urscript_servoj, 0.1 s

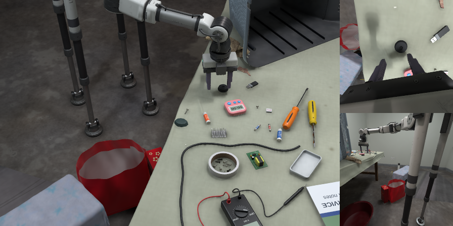R joints 22 94 -101 67 98 -82 69, 864 129 721, 0 1 -100, 41 91 1, 58. Torso joints 491. Camera 1914 -557 1736, -67 31 -67, 46 89 -4
servoj([0.3769, 1.6401, -1.7547, 1.1764, 1.7142, -1.4242, 1.2062])
rq_move(121)
set_torso([0.491])

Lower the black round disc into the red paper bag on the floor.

servoj([0.3725, 1.6377, -1.7547, 1.1797, 1.7113, -1.4226, 1.2143])
